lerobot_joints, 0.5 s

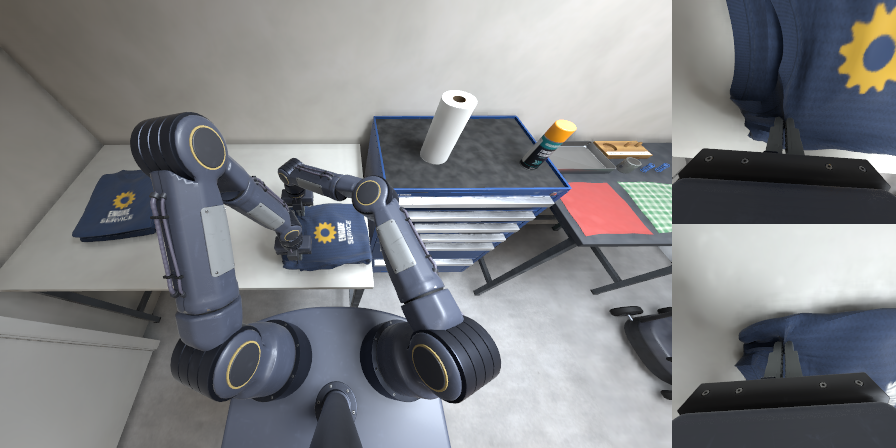R joints -19 91 37 39 -59 73 -130, 567 140 851, 0 0 -100, 3 -100 0, 3. L joints -14 48 -8 122 -52 19 61, 375 135 852, 3 0 -100, 2 -100 0, 4. Torso joints 586. Base. Head 0 57. Camera 44 1 1586, 54 0 -84, 0 -100 0
{"right_j1.pos": -19.1, "right_j2.pos": 91.5, "right_j3.pos": 36.6, "right_j4.pos": 39.5, "right_j5.pos": -59.4, "right_j6.pos": 73.1, "right_j7.pos": -129.9, "right_grip.pos": 3, "left_j1.pos": -14.4, "left_j2.pos": 48.1, "left_j3.pos": -7.6, "left_j4.pos": 121.6, "left_j5.pos": -51.7, "left_j6.pos": 18.5, "left_j7.pos": 60.7, "left_grip.pos": 3, "t1.pos": 585.8, "forward.pos": 0.0, "left.pos": 0.0, "turn_left.pos": 0.0, "pan.pos": 0.0, "tilt.pos": 57.3}

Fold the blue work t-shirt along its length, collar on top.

{"right_j1.pos": -19.7, "right_j2.pos": 88.8, "right_j3.pos": 38.2, "right_j4.pos": 39.9, "right_j5.pos": -57.6, "right_j6.pos": 74.2, "right_j7.pos": -130.1, "right_grip.pos": 0, "left_j1.pos": -13.5, "left_j2.pos": 42.0, "left_j3.pos": -5.0, "left_j4.pos": 122.7, "left_j5.pos": -49.2, "left_j6.pos": 25.5, "left_j7.pos": 57.4, "left_grip.pos": 0, "t1.pos": 586.0, "forward.pos": 0.0, "left.pos": 0.0, "turn_left.pos": 0.0, "pan.pos": 0.0, "tilt.pos": 57.2}
